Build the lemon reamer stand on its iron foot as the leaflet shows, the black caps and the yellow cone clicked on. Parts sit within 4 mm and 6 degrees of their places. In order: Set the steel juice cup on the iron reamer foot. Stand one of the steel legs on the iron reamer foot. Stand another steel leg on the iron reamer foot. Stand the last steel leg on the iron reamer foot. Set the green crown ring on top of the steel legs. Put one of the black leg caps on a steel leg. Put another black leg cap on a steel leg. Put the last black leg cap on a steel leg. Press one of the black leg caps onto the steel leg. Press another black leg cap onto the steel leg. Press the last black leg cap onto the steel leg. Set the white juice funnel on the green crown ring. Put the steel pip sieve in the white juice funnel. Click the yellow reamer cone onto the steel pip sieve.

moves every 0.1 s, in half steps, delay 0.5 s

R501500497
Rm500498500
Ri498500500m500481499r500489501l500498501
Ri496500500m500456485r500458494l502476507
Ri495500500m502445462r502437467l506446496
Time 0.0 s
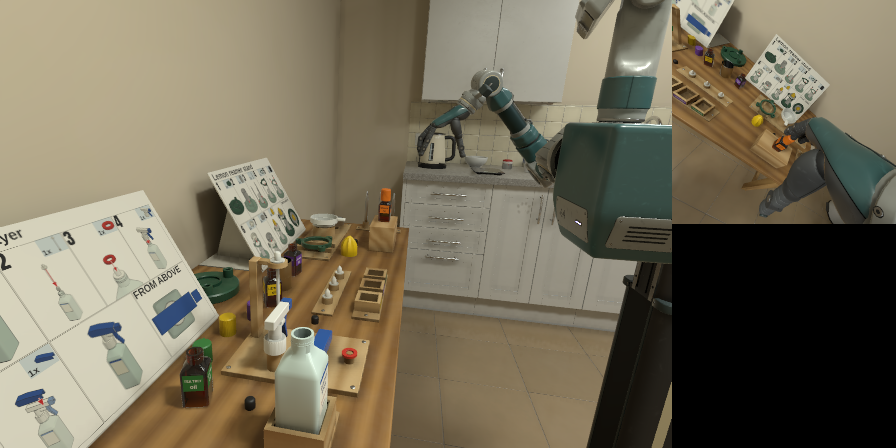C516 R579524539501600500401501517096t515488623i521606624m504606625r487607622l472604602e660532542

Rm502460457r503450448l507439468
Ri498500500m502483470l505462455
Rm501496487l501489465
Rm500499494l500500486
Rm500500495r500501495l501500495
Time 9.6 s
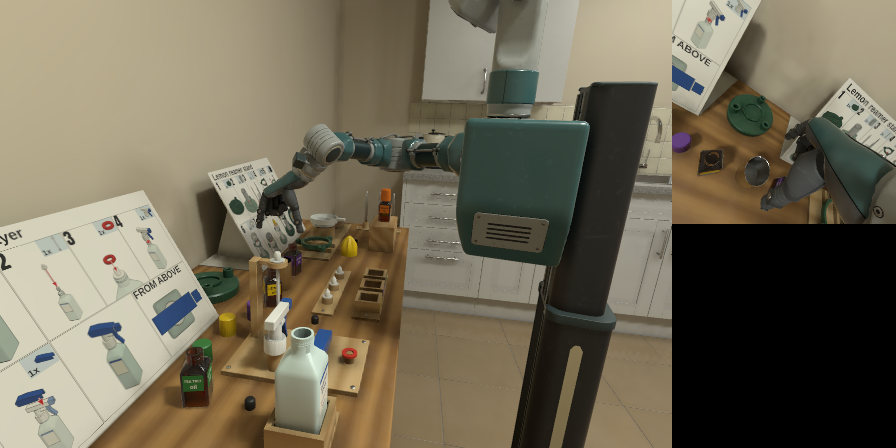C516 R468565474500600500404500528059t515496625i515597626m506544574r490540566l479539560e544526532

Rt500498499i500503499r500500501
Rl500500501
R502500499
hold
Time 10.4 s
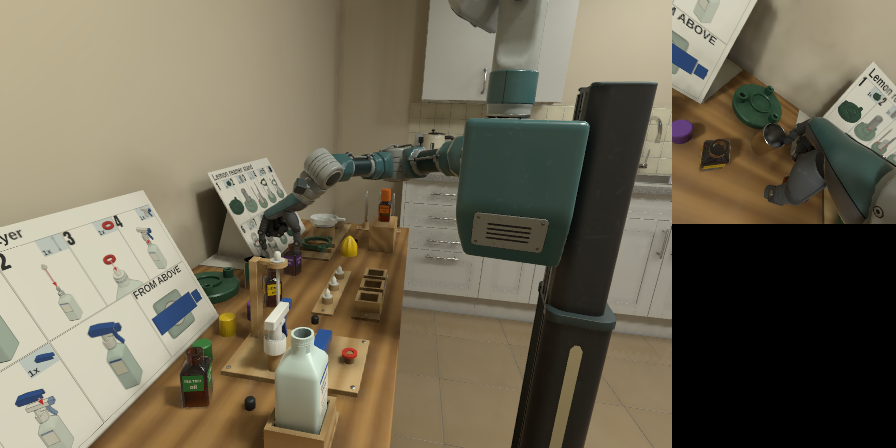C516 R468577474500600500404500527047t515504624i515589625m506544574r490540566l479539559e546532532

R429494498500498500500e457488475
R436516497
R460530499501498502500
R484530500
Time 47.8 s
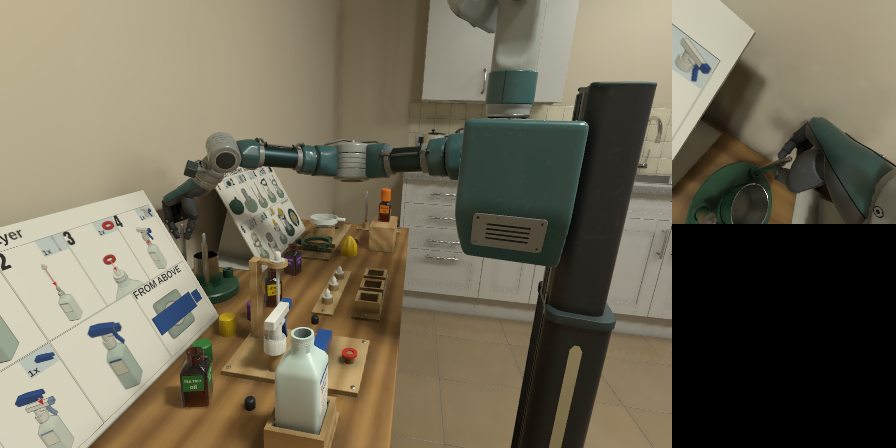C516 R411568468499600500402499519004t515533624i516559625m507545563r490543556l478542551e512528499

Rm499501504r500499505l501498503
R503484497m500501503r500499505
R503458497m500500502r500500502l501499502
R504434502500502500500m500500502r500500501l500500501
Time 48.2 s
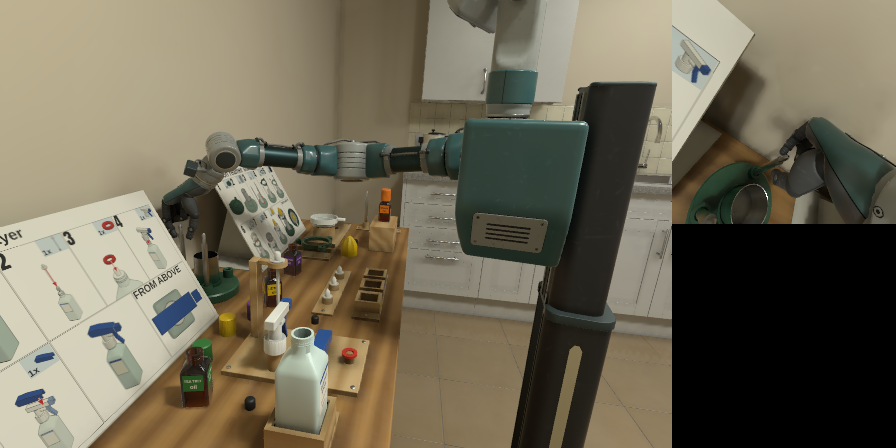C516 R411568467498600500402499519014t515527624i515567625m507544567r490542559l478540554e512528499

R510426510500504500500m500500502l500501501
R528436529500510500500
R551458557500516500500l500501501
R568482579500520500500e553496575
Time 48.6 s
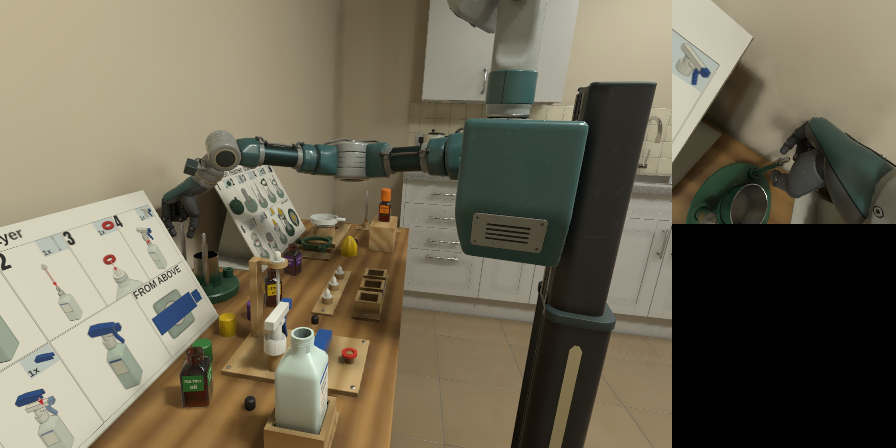C516 R411566467498600500402499519015t515526624i515568626m506544572r490540565l479538557e512528499

R575494586500520500500e560500578
R576498585500520500500e563504572
R575502583500520497500e564508564
R575502583500520497500e565506558
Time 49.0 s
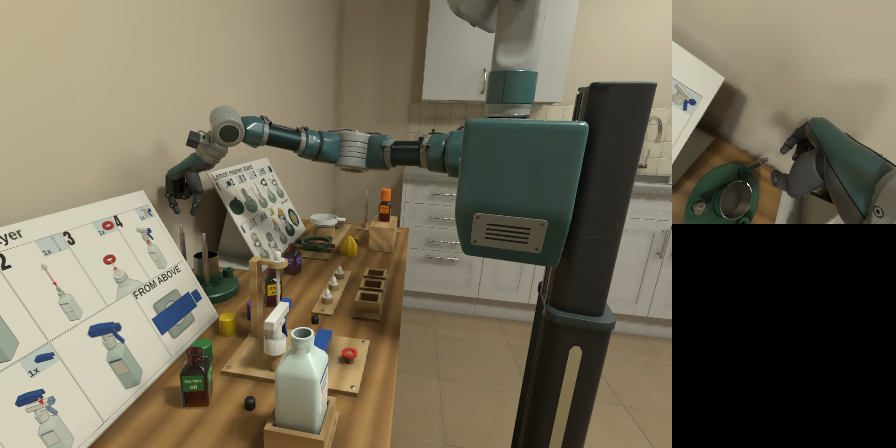C516 R415553472498600500403498524015t515526624i515568626m506544574r490540566l479539559e513522502

R575502586499520498500e572502558
R576500585499520498500e573504552
R576498585500520497500e573502546
R575500583502520499500
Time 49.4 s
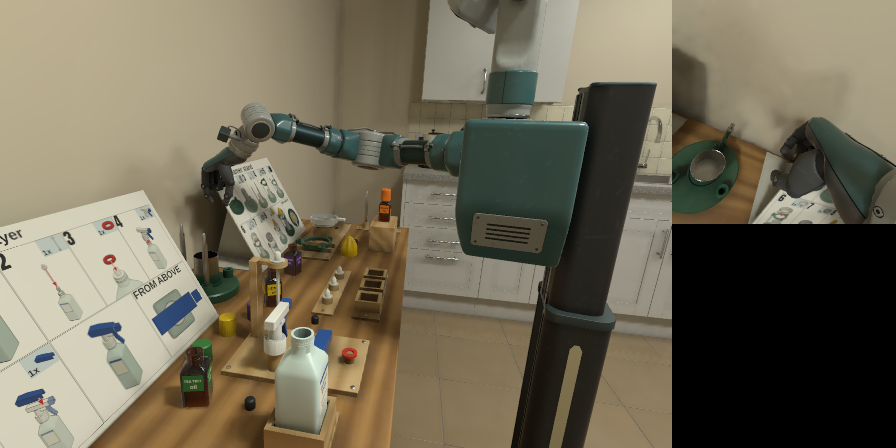C516 R430552490497600500407498537015t515526624i515568626m506544574r490540566l478539559e525522518

R573500585502520499500
R573500585499520498500
R573500585499520498500
R576500585500520500500
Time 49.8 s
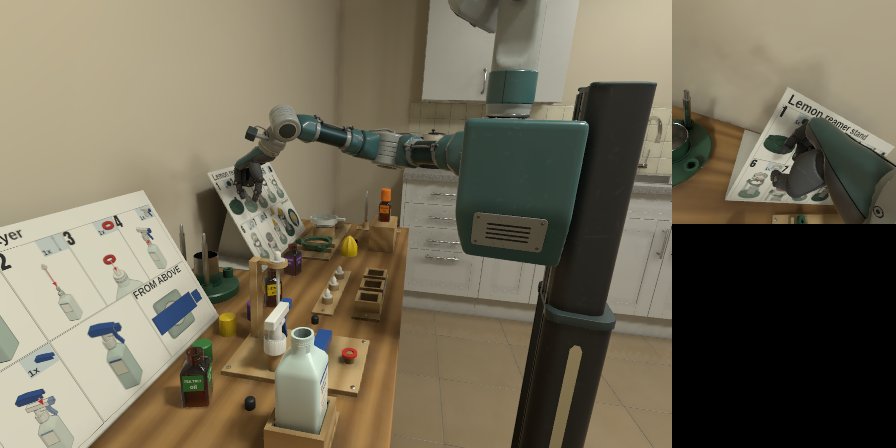C516 R445552508498600499413498550015t515526624i515568626m506544574r490540566l478539559e540523530

R576500585502520499500e579494521
R576498585502522499500e572488516
R573500585499522498500e571492512
R573498585500520500500e572492509
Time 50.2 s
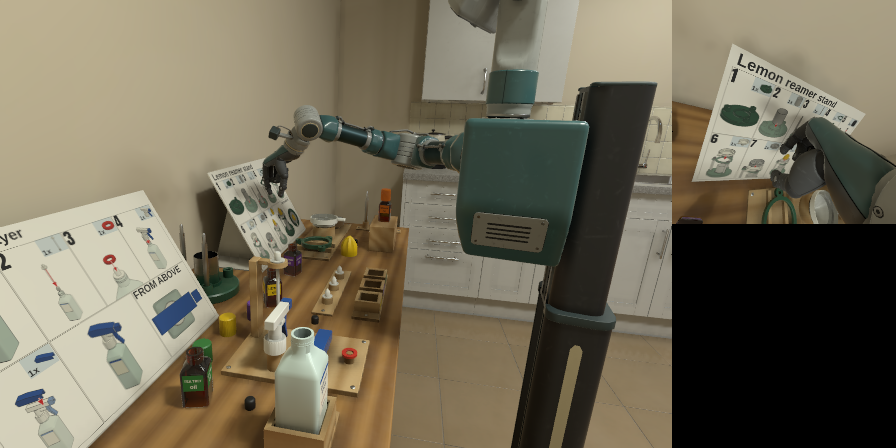C516 R459553526498600500422499562015t515526624i515568626m506544574r490540566l478539559e555523538

R573500585500520500500
R576500585502520499500
R576498585502520499500
R576498585502520499500
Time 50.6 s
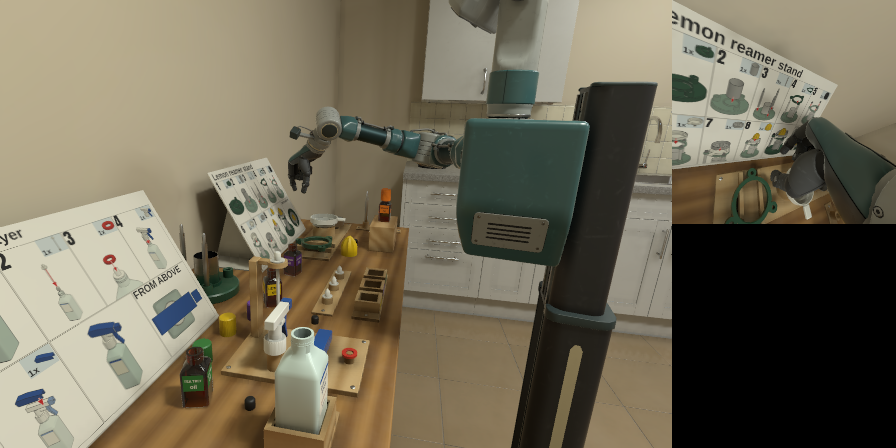C516 R475553544499600500432499573015t515526624i515568626m506544574r490540566l478539559e571522542

R573500585500520500500
R573498585500520500500
R573498585500522500500
R575500583500522500500
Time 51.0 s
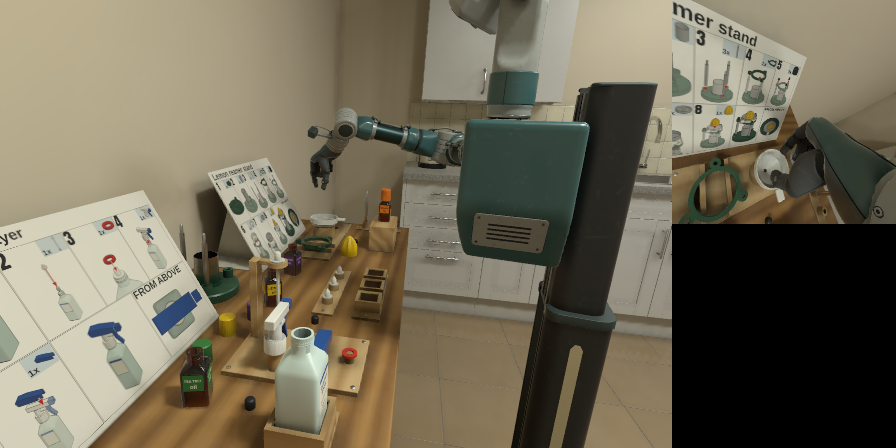C516 R489553562499600500443499582015t515526624i515568626m506544574r490540566l478539559e586521544

R576500585502520499500
R576500585502520499500
R575500583502520499500
R569508576500520500500
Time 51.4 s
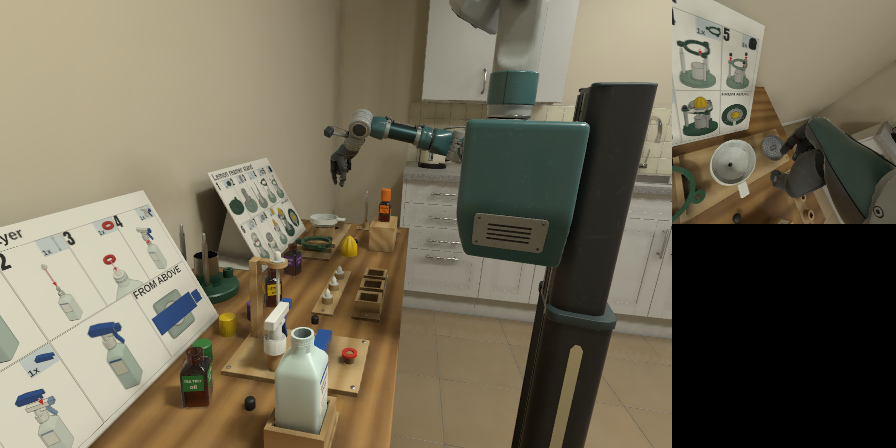C516 R504553580499600500455500589015t515526624i515568626m506544574r490540566l478539559e597519543

R557518564501516502500
R540524543502512499500
R521524519502508499500
R505518503
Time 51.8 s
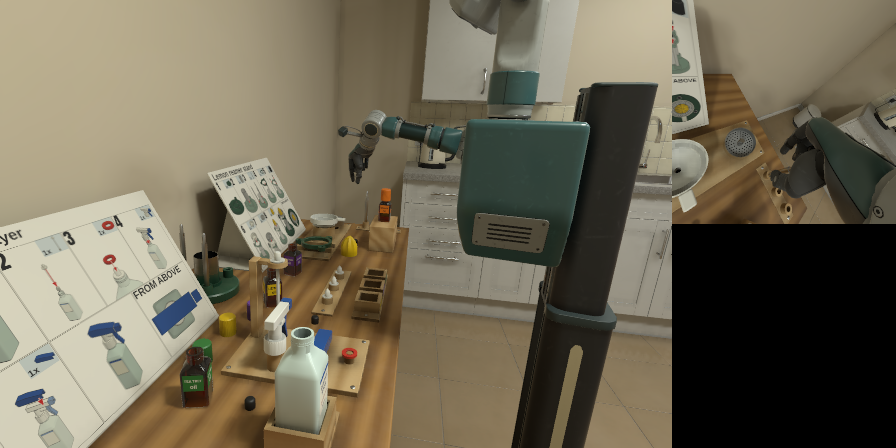C516 R519554598500600500468500595015t515526624i515568626m506544574r490540566l478539559e604518542

hold
hold
hold
hold
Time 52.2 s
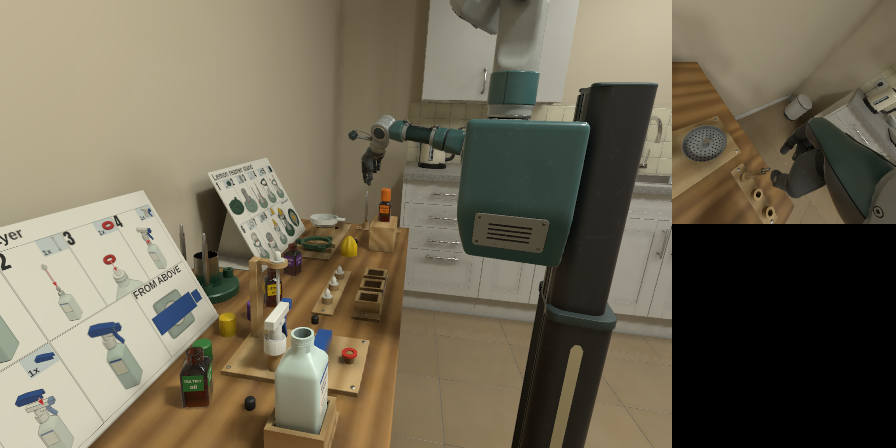C516 R529558610500600499478501598015t515526624i515568626m506544574r490540566l478539559e606518541

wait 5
R502516486
R500538477
R502552480
R502552490t500502500i500497500
R502540496t500504500i500495500
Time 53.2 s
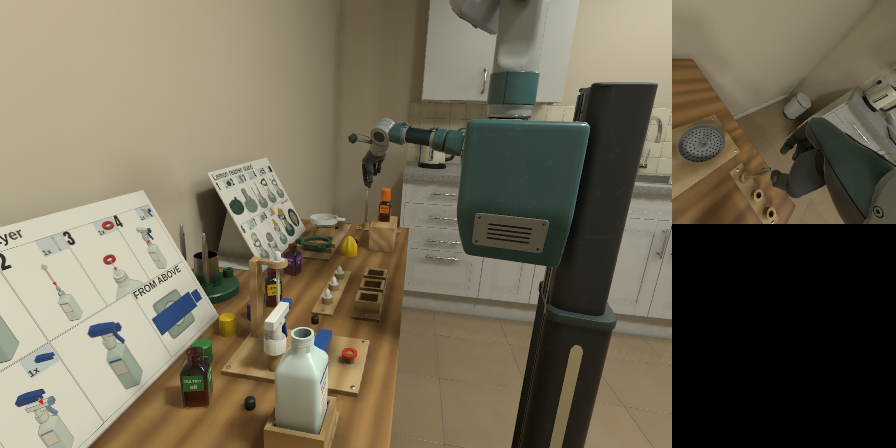C516 R530560611500600500479500598015t515526624i515568626m506544574r490540566l478539559e606518541

R500526497i500494500
R500512497t500504500i501494500
Rt500503500i501494500
Rt500503500i501494500
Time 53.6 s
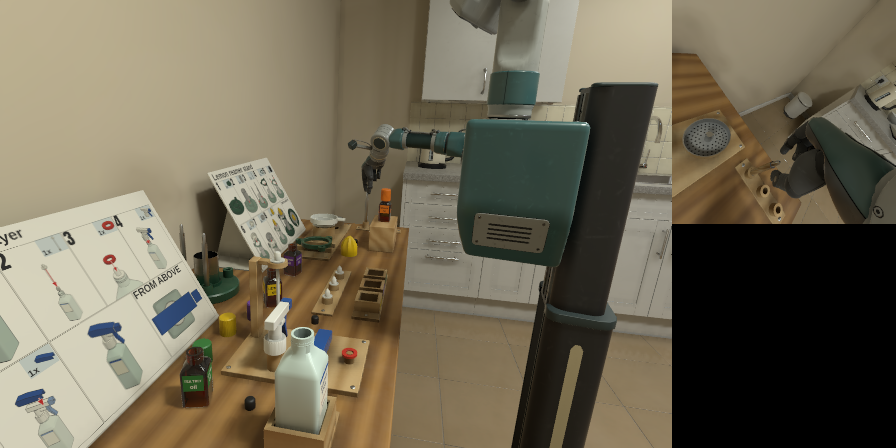C516 R529566608500600500479500598015t515526624i515568626m506544574r490540566l478539559e608518541

Rt499503500i500494500
Rt499504500i500494500
Rt500501500i500497499
Rt501505498i501493497m500500499r500500499
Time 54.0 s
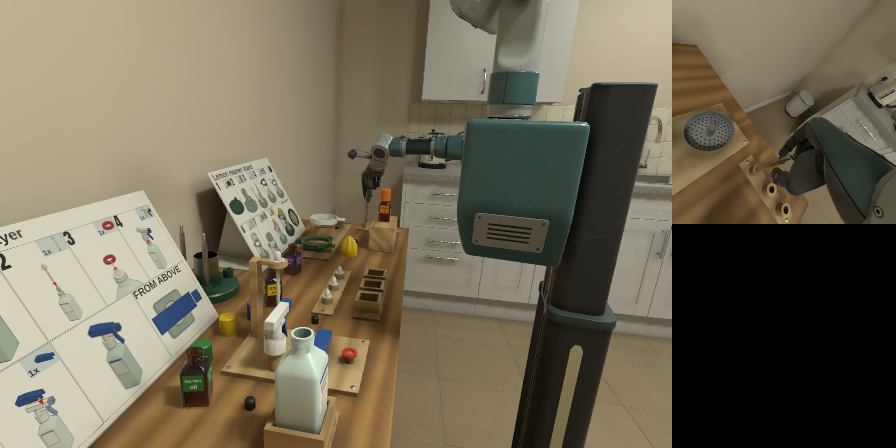C516 R530573608500600500479500598008t515530624i515562626m506544574r490540566l478539559e608519541

Rt502510496i502489495m500500497r500500497l501500497
Rt501513496i502488495
Rm500500497r500500497
R502492496m500500497r500500497l501500498
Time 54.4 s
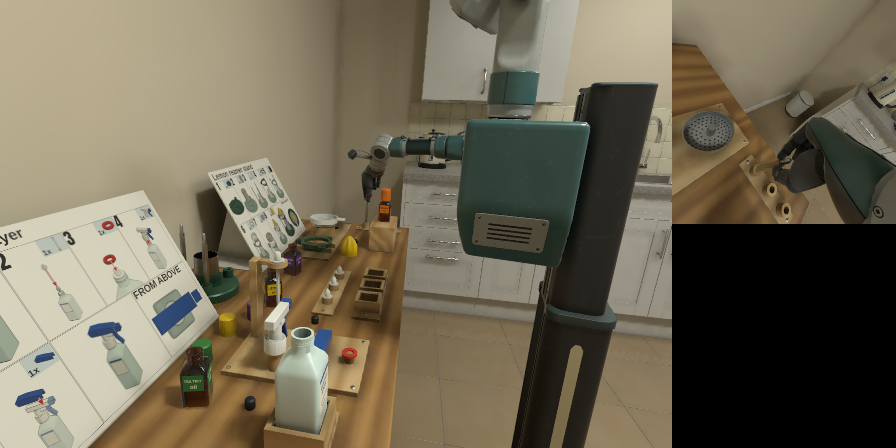C516 R529573608500600500479500598003t515532624i516557626m506544574r490540566l478539559e608519541

R502468496t502512496m500500497l501500498
R501440494500498500500m500500497r500500497l500500498
R492418481500492500500
R484412461500484500500m500500497r500501497l500500498
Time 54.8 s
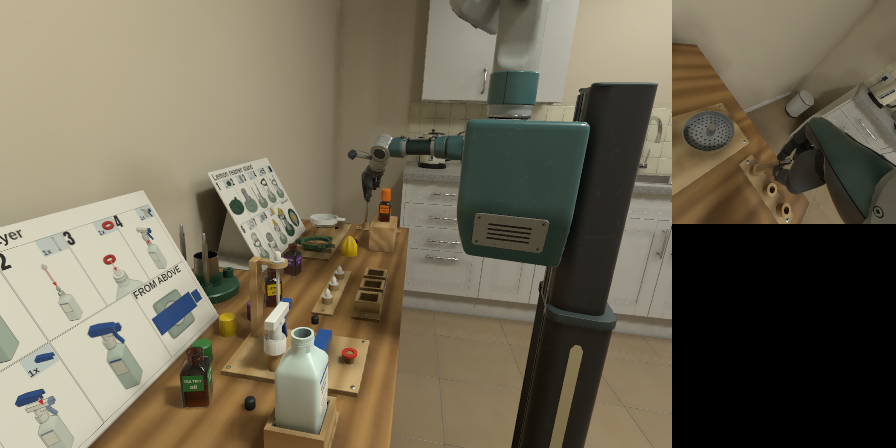C516 R529573608500600500479500598001t515533624i516555625m506544572r490540563l479539557e608519541

R472424433500480500500
R463444409500480500500m500500497r500501498l500501498
R456466397500478500500
R453478394500478500500m500501497r499501499l500501499
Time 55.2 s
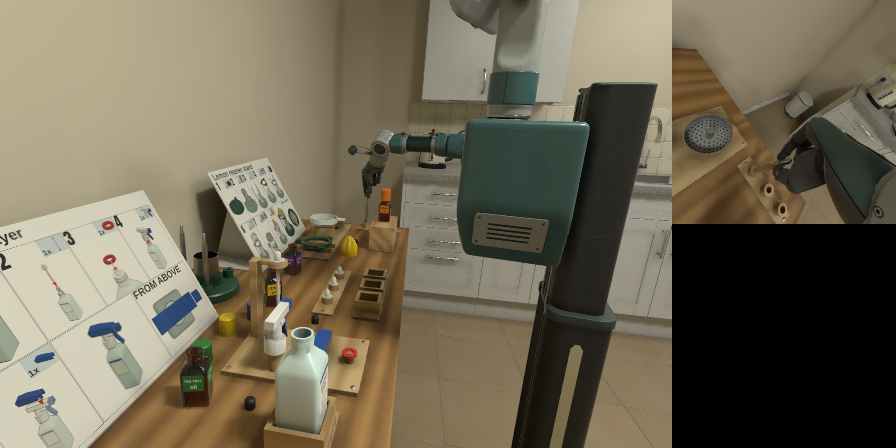C516 R530567608500600500479500598001t515533624i516555625m506544568r490540560l479539554e609518541

R452486392497478500500
R449486392497478500500
R446486395498478501500r500501499l500501499e473502509
R446490395500480500500e468500508
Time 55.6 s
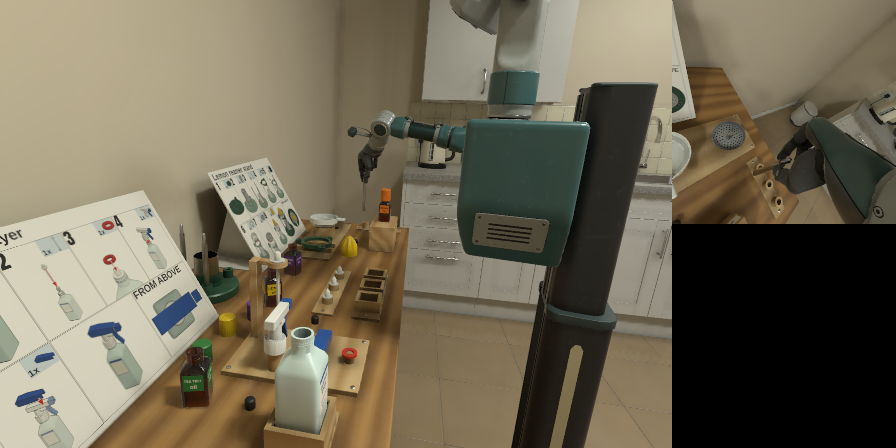C516 R525553596500600500467500594001t515533624i516555625m507544565r490541558l479540552e610517540

R444492396500480500500e458502511
R440494397500478500500
R438494398497478500500e440508512
R437496399497478500500e435504509
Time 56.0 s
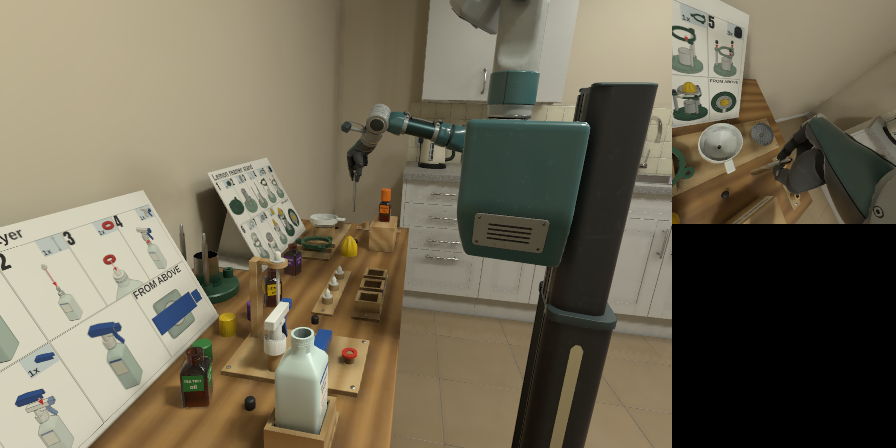C516 R515549575500600500453500588002t515533624i516555625m507545563r490542557l478541551e608517541

R435496401500478500500
R434498402500478500500
R431498404500478500500
R429500406498480501500
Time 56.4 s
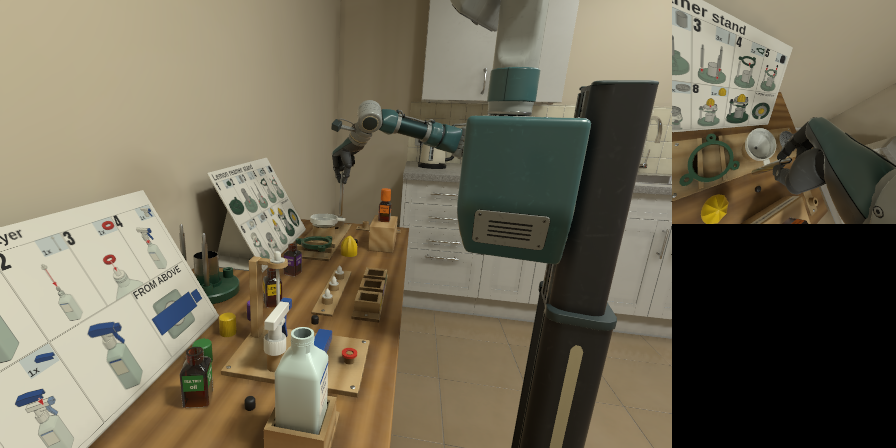C516 R503548554500600501441499580002t515533624i516555625m507545563r490542556l478542551e600518543

R428504407498480501500
R429506408500478500500
R426506411500478500500
R424506412500478500500e415502474
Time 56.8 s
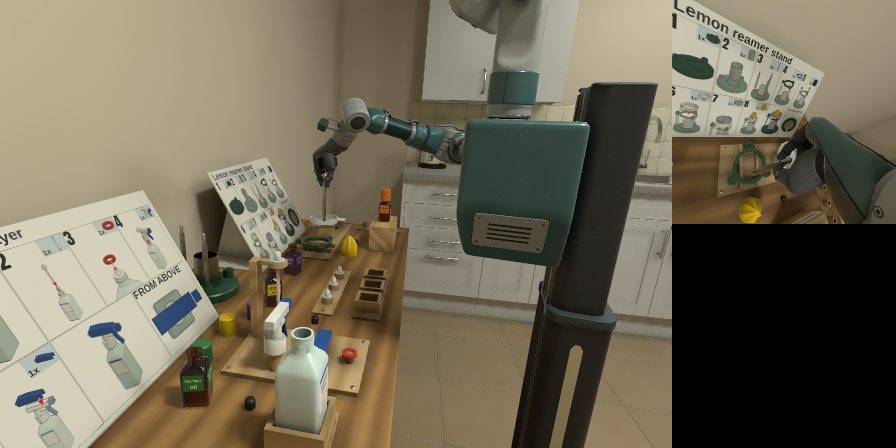C516 R490547534500600500429500570002t515533624i516555625m507545563r490542556l478542551e585519544

R423508413498480501500
R421510415500480503500
R419512416501478502500
R419514419501478502500
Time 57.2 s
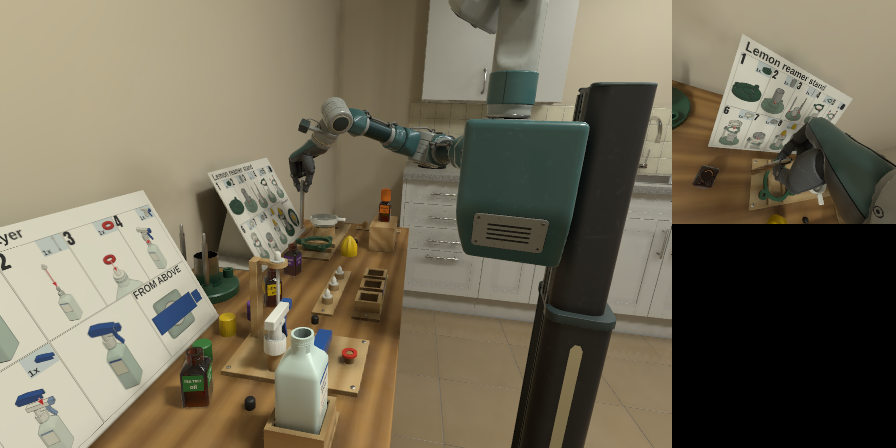C516 R475548515500600500419500559002t515533624i516555625m507545563r490542556l478542551e566522541

R418516420498478501500
R420520423498480501500e432506447
R433528436501482502500e443506451
R450536451501486502500
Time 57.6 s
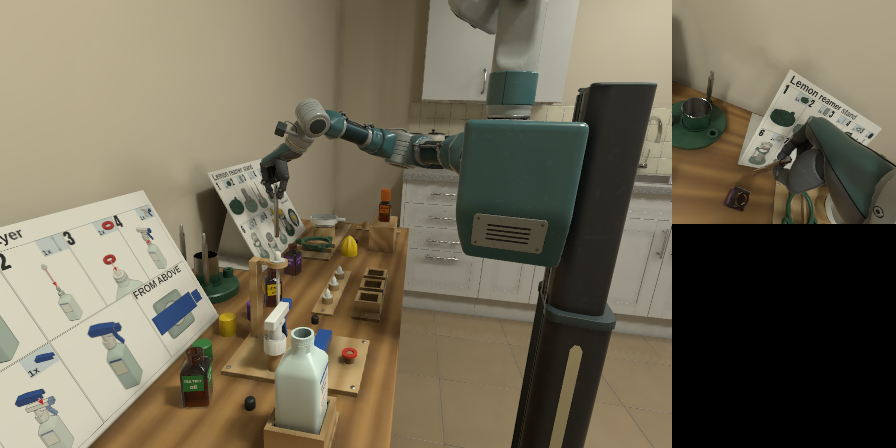C516 R459550498500600499411501546002t515533624i516555625m507545563r490542556l478542551e547522534

R476536473500490503500
R492528491
R502514499
hold
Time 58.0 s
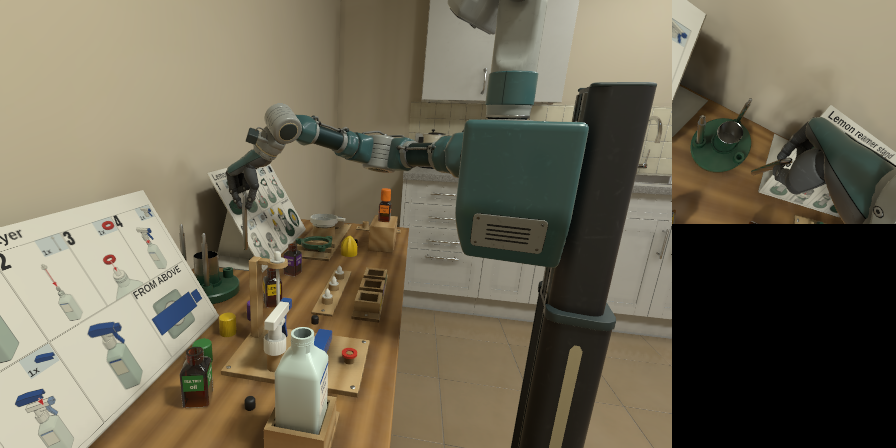C516 R442554482501600499405501532002t515533624i516555625m507545563r490542556l478542551e531524524

hold
hold
hold
hold
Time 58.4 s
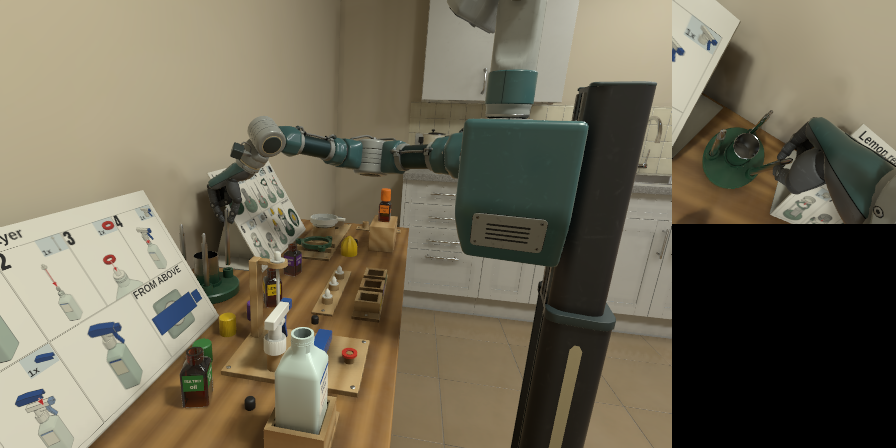C516 R435561475500600499403500525002t515533624i516555625m507545563r490542556l478542551e526527519

hold
R502498499
hold
hold
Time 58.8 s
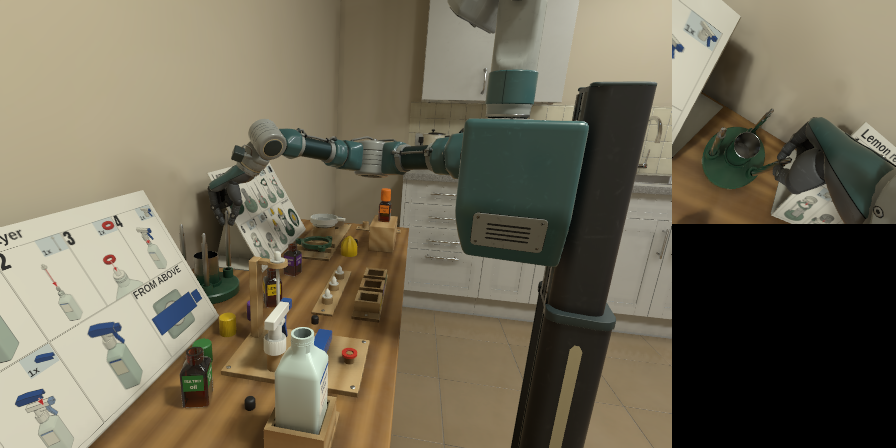C516 R435561475500600499403500525002t515533624i516555625m507545563r490542556l478542551e527528519

hold
R500502497502500499500
R499504498
R496508498504500499500
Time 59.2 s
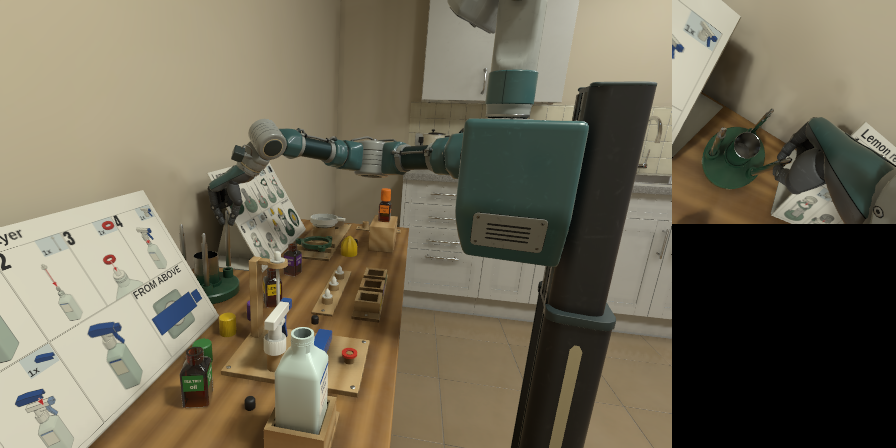C516 R435561475500600499403500525002t515533624i516555625m507545563r490542556l478542551e527528519

R496508501
R499508498
R500508497
R500510497
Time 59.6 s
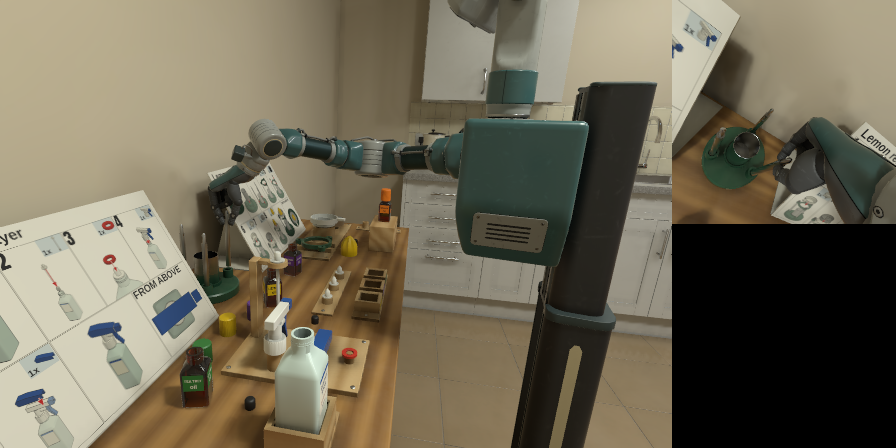C516 R435562475500600499403500525002t515533624i516555625m507545563r490542556l478542551e527528519

R500510497
R503510497
R503510497
R502510499
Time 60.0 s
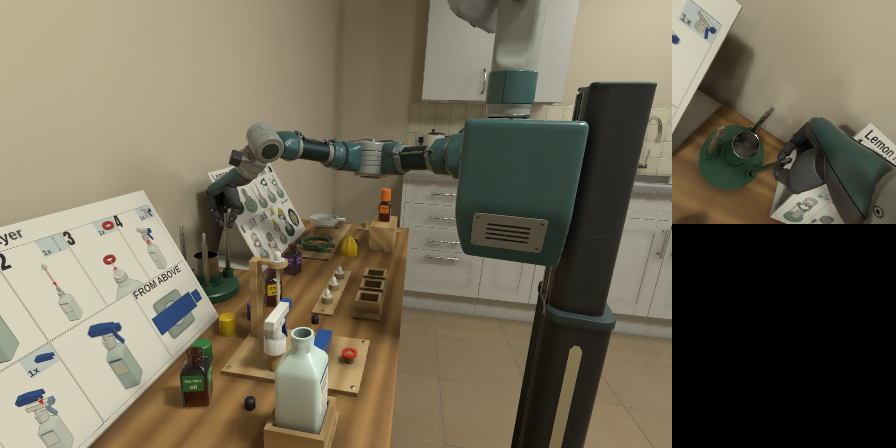C516 R435564476500600501403500525002t515533624i516555625m507545563r490542556l478542551e526528518

R500510497
R502510496
R502508496
R502508499
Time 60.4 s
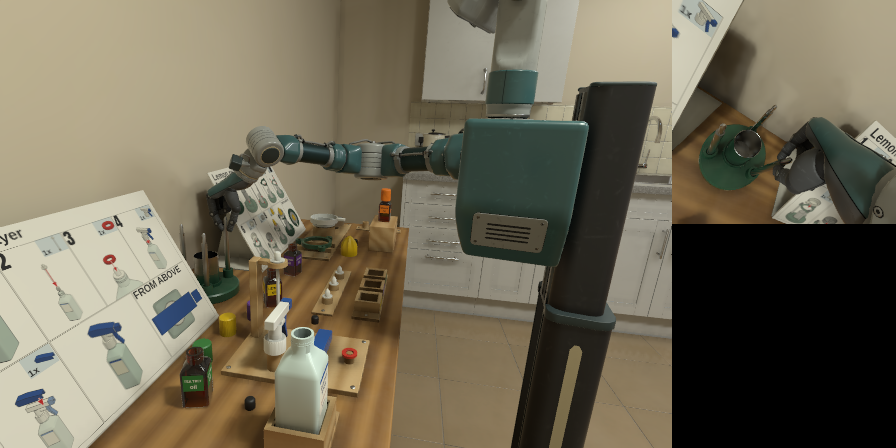C516 R434566476500600501403500525002t515533624i516555625m507545563r490542556l478542551e526529518

R502508499
R502508499
R500498497
hold
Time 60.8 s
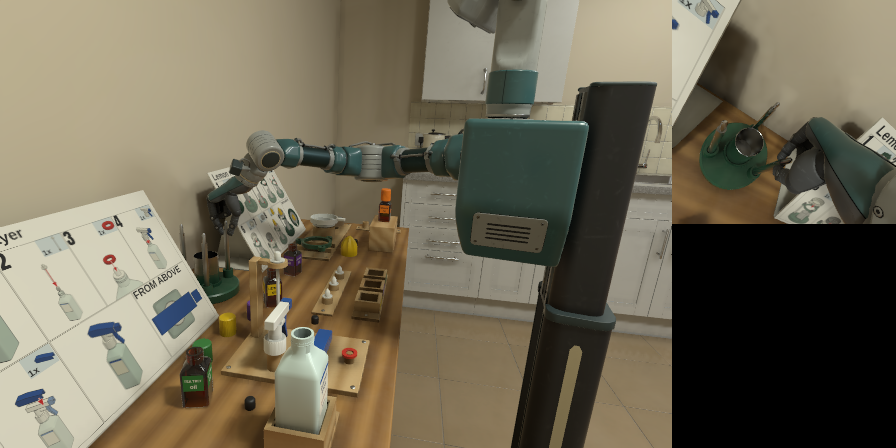C516 R435568476500600501403500525002t515533624i516555625m507545563r490542556l478542551e526531518

Rt503512497i502489496r500501500
hold
hold
hold
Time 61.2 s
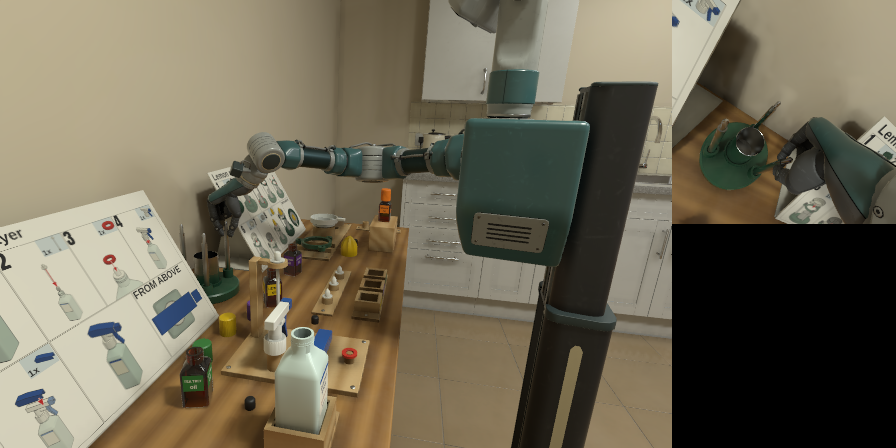C516 R435569476500600501403500525001t515534623i516555625m507545563r490542556l478542551e526531518

Rt501506498i501494498
R502498499t500499500i500499500
Ri500501500
Rt500499500i500502500
R502496496t500498500
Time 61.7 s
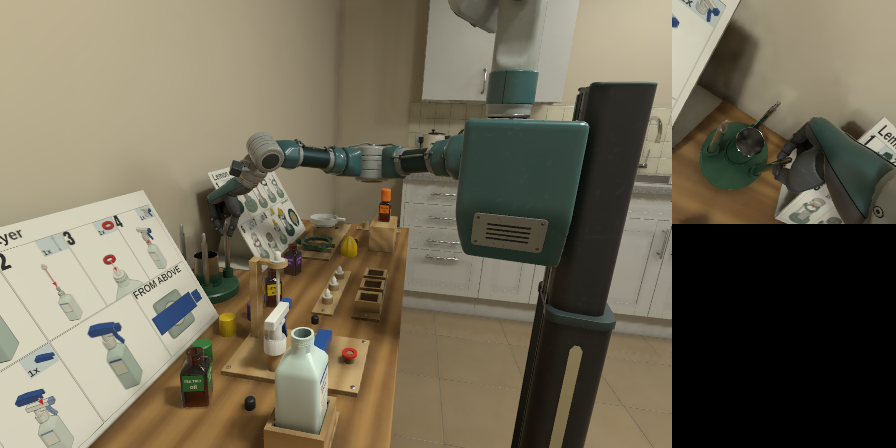C516 R434569476500600501403500525002t516534624i516555625m507545563r490543556l478542551e526531518

R502492496t500497500i499503500
R500474497t500493500i499510500m500499504r500498503l500499503
R500456497t500495500r500499503
R500440497t500498500m500499508r500498506l501498506
R502440496m500500505r500500504l501499503
R502452499m500501504r500500502
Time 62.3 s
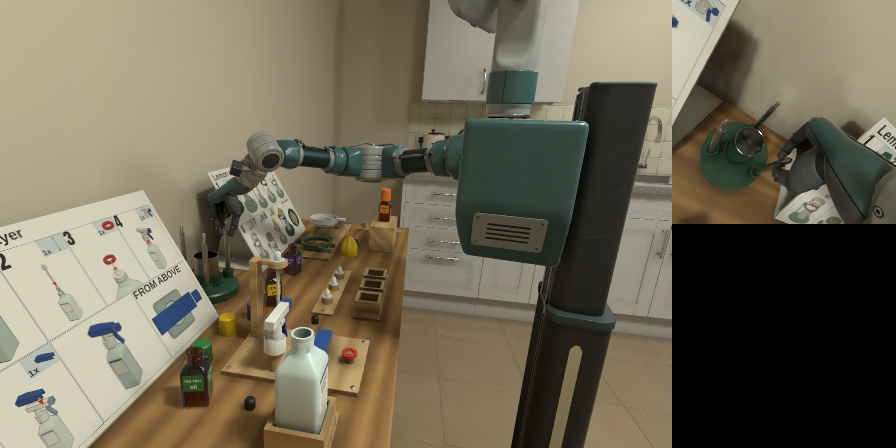C516 R435568476500600501403500525006t515531624i516557626m507545563r490543556l478542551e526531518

R502470499m500500502r500500502l500500502
R502484499m499500502
Rm499500502r500500502
Rm500500502r500500502l500500502
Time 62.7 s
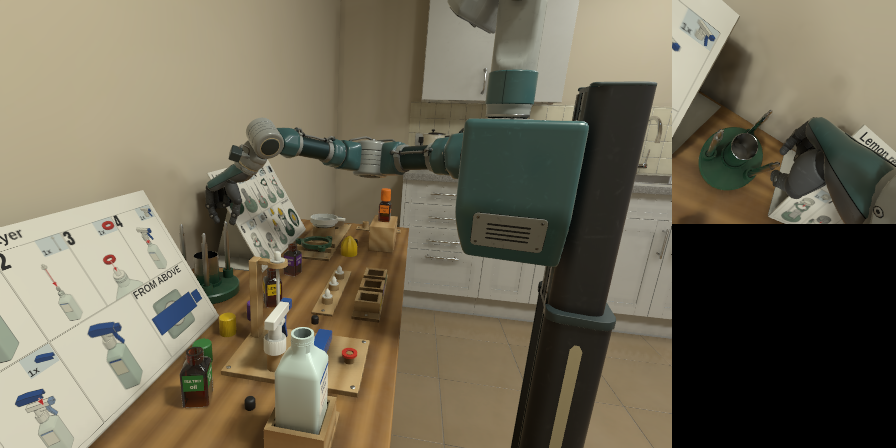C516 R434559476500600501403500525015t515526624i516567626m507544569r490541561l478540555e526528518

hold
Rt500499500i499501500
Rt500492502i499510500m500501505r500500502l501500500
Rt498473501i500528498m498512524r499500513l501499506
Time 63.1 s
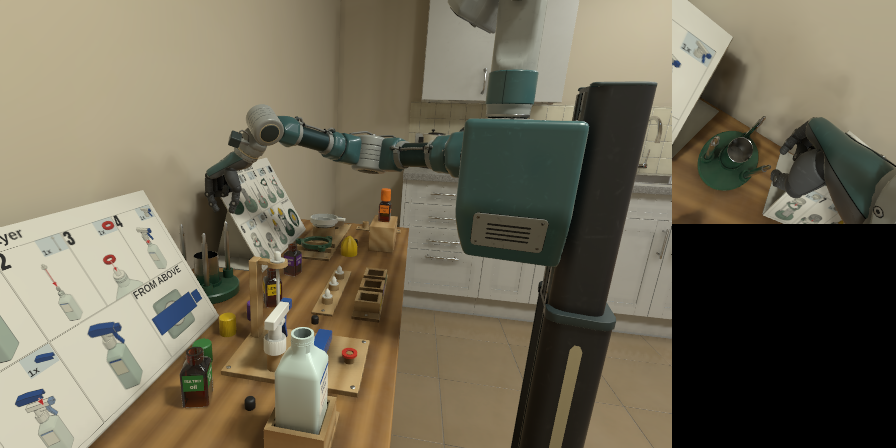C516 R435554476500600501403500525014t515526624i516568626m506544572r490541563l478539558e525524518

Rt498456495i502548489m496546540r496522541l499506528
Rt500451485i504547484m495570532r494563545l494539545
Rt501464482i506529487m500566510r496587522l490579523
Rt500481486i504515490m502539496r499567498l490573499
Rt501493493m502520493r503531489l497542481
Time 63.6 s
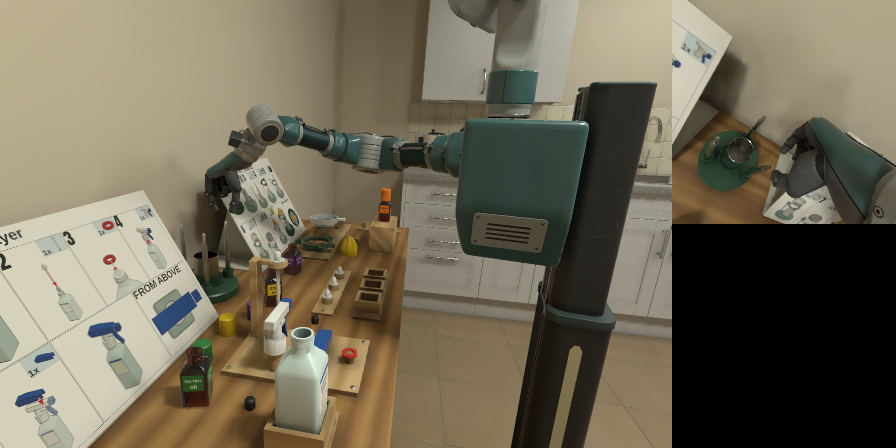C516 R435554476500600501403500525018t515524625i515570626m507544575r490541566l478539559e525524518

Rt501497497i501504497m500510496r503509494l501513488
R504498499t501503503i500498503m500500502r502497503l503501499
R522490508t500504504i500496504m500496504
R545486520t500504504i500494505m500495504r500495504
